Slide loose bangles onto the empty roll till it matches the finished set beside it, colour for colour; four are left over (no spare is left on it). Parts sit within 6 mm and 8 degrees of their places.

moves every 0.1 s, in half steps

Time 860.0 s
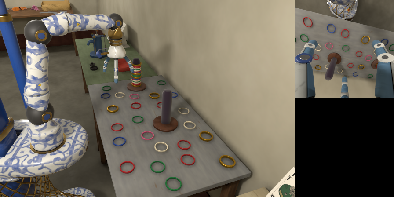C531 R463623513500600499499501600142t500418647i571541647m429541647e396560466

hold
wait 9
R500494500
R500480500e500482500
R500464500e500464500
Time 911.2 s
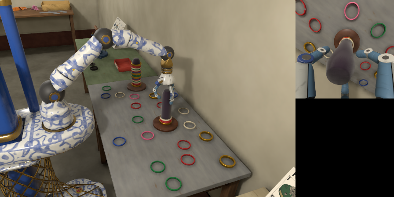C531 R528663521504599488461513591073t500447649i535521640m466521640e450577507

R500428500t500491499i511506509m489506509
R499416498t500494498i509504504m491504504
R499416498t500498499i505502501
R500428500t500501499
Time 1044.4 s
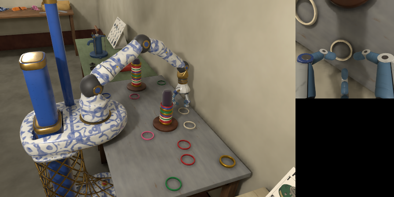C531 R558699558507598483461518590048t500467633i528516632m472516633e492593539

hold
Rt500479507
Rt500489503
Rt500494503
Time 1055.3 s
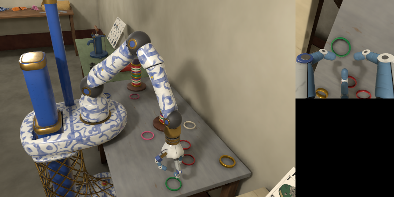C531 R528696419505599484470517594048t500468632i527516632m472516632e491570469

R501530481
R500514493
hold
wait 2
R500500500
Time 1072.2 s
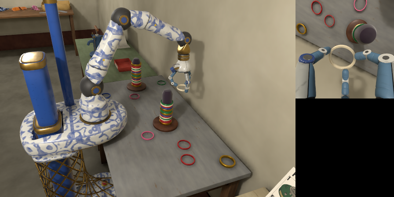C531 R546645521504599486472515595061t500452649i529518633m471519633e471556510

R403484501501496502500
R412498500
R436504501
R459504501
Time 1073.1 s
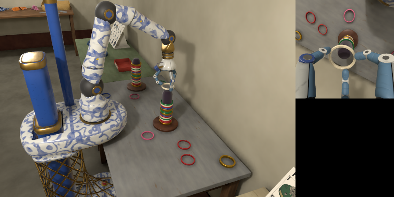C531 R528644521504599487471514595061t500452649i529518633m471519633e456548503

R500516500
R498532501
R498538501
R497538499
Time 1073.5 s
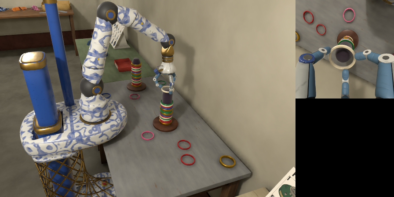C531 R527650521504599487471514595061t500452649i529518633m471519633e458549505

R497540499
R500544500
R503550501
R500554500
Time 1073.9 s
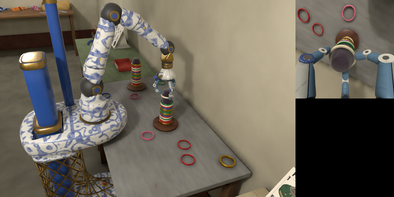C531 R527659521504599486471514595061t500452649i529518633m471519633e462551507

R500542500
R500528500
R500514500
hold
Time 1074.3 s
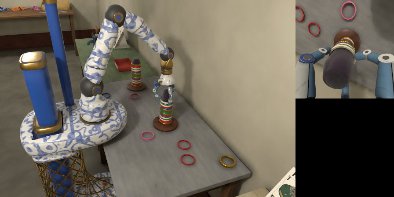C531 R527666521504599487471514595061t500452649i529518633m471519633e465553509

hold
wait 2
R500498500t500505499i498498499m503498499
R500496500t500502500i499499500m501499500
R500494500t500499500i500500501m499500501
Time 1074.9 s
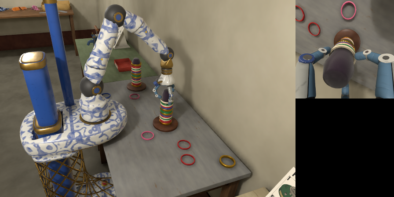C531 R527666521504599487471514595062t500452649i529518633m471519634e465553509

R500490500i501501502m499501502
R499478498t500498501i502501503m498501503
R499464498t500495500i504502505m496502505
R500444500t500491499i508503510m492503510
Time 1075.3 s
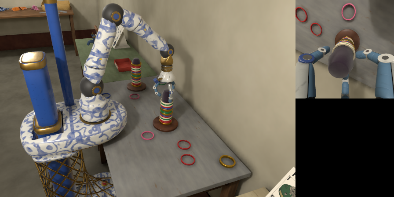C531 R527660521504599487471514595070t500448649i532520638m467521638e462551508

R500428500t500490498i511505509m489504509
R500420500i511505506m489504506
R497426499
R500444500t500500499
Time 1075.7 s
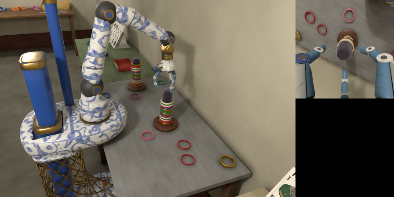C531 R527644521504599487471514595093t500439647i544526646m455526646e456548503

R500462500t500502499
R500480500t500503499
Rt500503500
Rt500504500
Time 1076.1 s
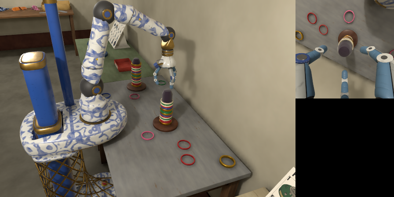C531 R527640521504599487471514595091t500443647i545526646m455526646e454548502

Rt500504500
R502500496i497498500m503499500
R510502478t500508500i493496499m507496499
R523506456t500512498i489494494m511494495
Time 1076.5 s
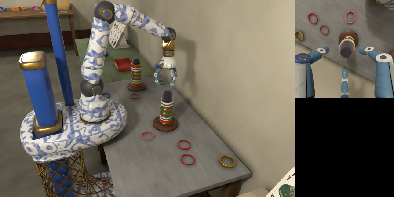C531 R529641518504599487471514595079t500450646i540523646m459524646e455548502

R533516434t500512496i490494492m510494492
R540526421499500498500t500511492i490494488m511494488e524508502
R540542418t500510489i496497494m504497494
R539554424t500505494i497498495m503498495
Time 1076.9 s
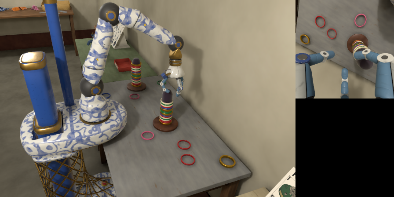C531 R537648503504599486471514595052t500465636i529517635m471517635e460550502

R536566430497500499500
R533574437496500498500t500500499
R526580445t500502498
R523586452t500503498i499500499m501500499
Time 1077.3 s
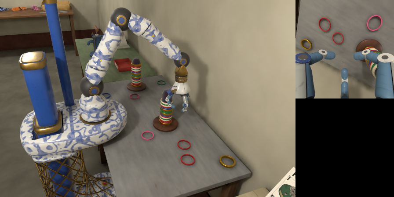C531 R543664490504599485471515594049t500467634i528516633m472516633e472555502

R522590459496500498500t500502501i495497498m505497497
R521594465t500499501i500500501m500500499
R515596470t500500499i500500501m500500501
R513596474t500501498i502501501m498501502
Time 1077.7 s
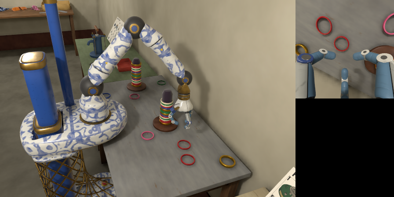C531 R547684482504599484471517594046t500467634i526515633m473515632e485563502

R509588481499500498500t500501498m499501501
R508574486
R503552494e530532508
R501534497499500498500e517520509
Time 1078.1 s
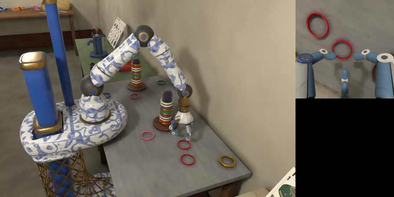C531 R548698480505598483471518594047t500468633i527516633m473516633e495572502

R500516500
hold
hold
hold
hold
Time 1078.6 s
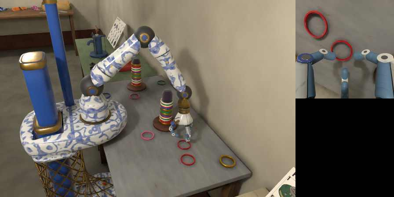C531 R548699479505598483471518594047t500468633i527516633m473516633e496573503

Rt500490506
Rt500476510
Rt500477509
Rt500483505
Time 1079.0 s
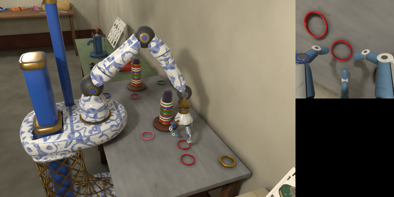C531 R548699479505598483471518594062t500445643i527516633m473516633e496573503

Rt500491503
Rt500494502
Rt500494502
Rt500493502
Rt500494501
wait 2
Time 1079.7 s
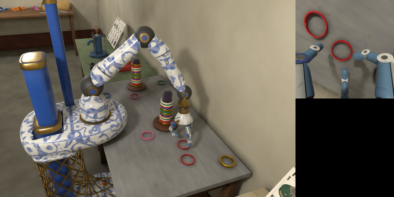C531 R548699480505598483471518594072t500431647i527516633m473516633e496573503

R500516500
R500532500t500499500
R500536500
R499532498t500499500
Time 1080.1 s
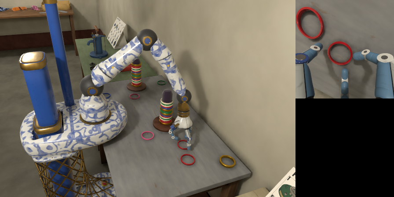C531 R548705480505598483471518594072t500430647i527516633m473516633e499576503

R500524500t500499500
R500516500
R500506500
R500502500
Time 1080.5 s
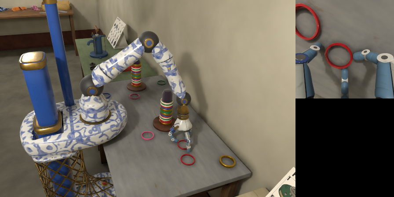C531 R548708479505598483471518594073t500430647i527516633m473516633e501579503

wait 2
Rt500510501
Rt500517502
Rt500517502
Rt500516501
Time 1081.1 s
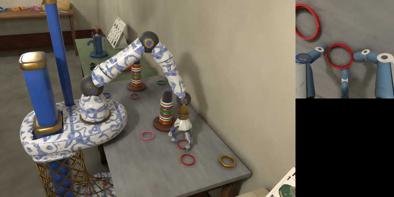C531 R548708479505598483471518594064t500442648i527516633m473516633e501579503

Rt500516500
Rt500516500
hold
Rt500512499m501498499
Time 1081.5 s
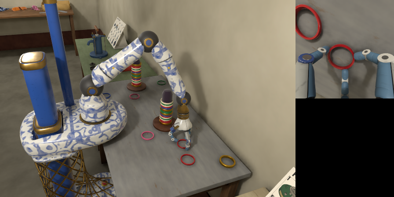C531 R548708479506598482471519594062t500449649i528517633m472517633e501579503

Rt500511499i499499499
Rt500510499i498499499m502498499
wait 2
R498482504
R496456505
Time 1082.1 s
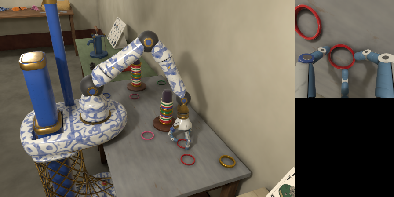C531 R548707480505598482471519594061t500451649i529518633m471518633e500578504

R493424509503500501500t500509499
R492402514t500509500
R491392519503500501500t500510499e436438505
R487390526t500511499i496497498m504497498
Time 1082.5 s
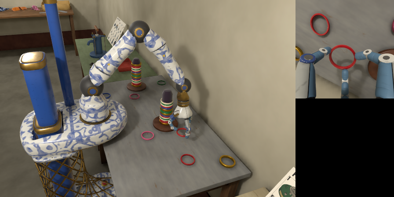C531 R547688482506598483471518594062t500453649i530519633m471518633e489566503

R485390530
R483392533501500502500m505497498
R479396540502500503500
R476398546
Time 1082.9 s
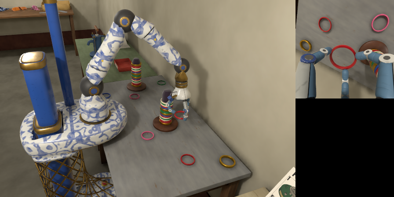C531 R543665490505599485471516594061t500454649i530520633m471519633e474555503

R472404556501500502500
R468414565
R464430577502500503500
R458446587502500503500
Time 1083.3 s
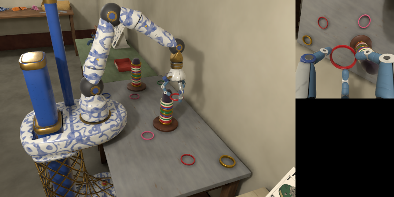C531 R536647503505599485471515594061t500454649i530520633m471519633e461550502

R457470588
R459492580503500501500
R473504560
R485506537
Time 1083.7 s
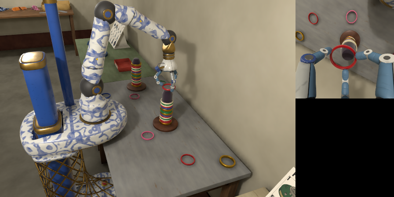C531 R528644519505599487471514595061t500454649i530520633m471519633e455548503

R492506518501500502500
hold
hold
hold
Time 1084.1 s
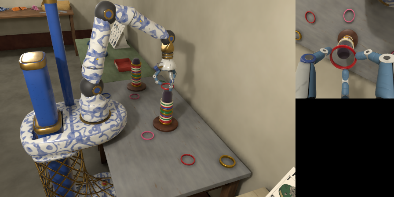C531 R527644521504599487471514595061t500454649i530520633m471519633e455548503

hold
R502518496
R504536495
R503546498501500502500
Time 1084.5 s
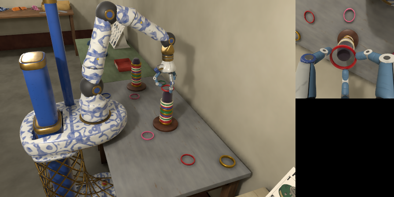C531 R528648521504599487470514595061t500454649i530520633m471519633e457549504

R502546499
R500552500
R500556500
R500548500
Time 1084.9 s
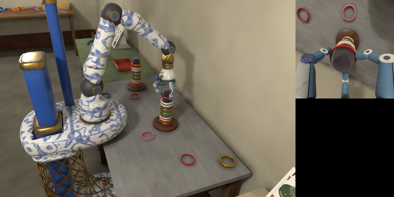C531 R528659521503599487470513595061t500454649i530520633m471519633e462551507

R500534500
R500518500
hold
hold
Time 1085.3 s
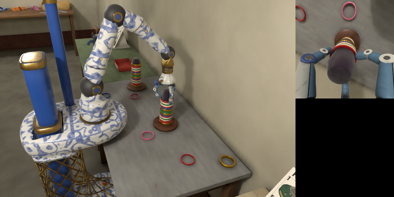C531 R528664521503599488470513595061t500454649i530520633m471519633e464552509

hold
R500498500t500505499i497498499m503498499
R500496500t500501500i499500500m501500500
R500494500t500499500i501501501m499500501
R500490500t500498500i502501502m498501502
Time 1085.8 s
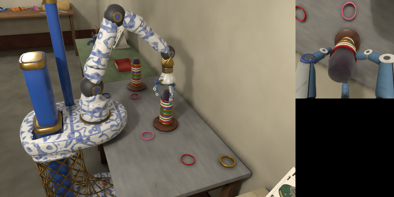C531 R528663521503599488470513595063t500454649i530520634m470520634e464552508

R500480500t500497500i503501503m497501503
R500466500t500493500i505502506m495502506
R500448500t500489499i508503511m492503511
R497434499t500489498i510504509m489505509
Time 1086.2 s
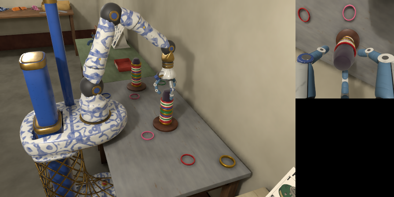C531 R528655521504599488470513595081t500444649i539524644m462523643e461550506

R497428499i509503505m491504505
R500432500
R500448500500500500500t500500499
R500466500t500502499
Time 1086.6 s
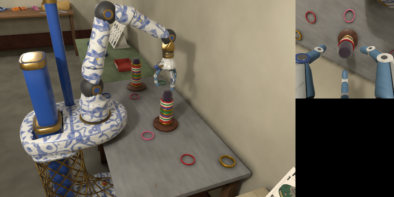C531 R528642521504599488470513595093t500440647i545526646m455526646e455548502

R500482500t500503499
Rt500504500
Rt500504500
Rt500504500
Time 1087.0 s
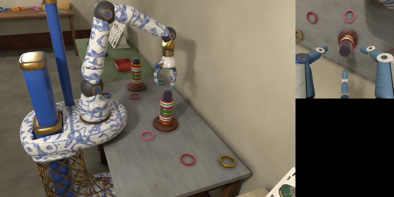C531 R528641521504599488470513595090t500445647i545526646m455526646e455548502

R501500495i497499500m503498500
R509506472t500507500i492496500m507495499
R517514446500498500500t500512498i489494495m511494495
R524530423t500512496i490494492m511494492
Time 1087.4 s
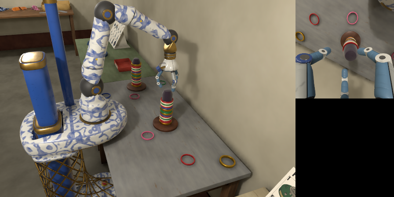C531 R530643513504599488470513594069t500455645i536521644m464521643e455548501

R528544409497496499500t500511492i490494488m510494488e522508499
R530556406t500510489i496497494m504498494e532512502
R527562408496496498500t500505494i496498495m503498495e539514500
R528566409496496498500i498499497e547516498
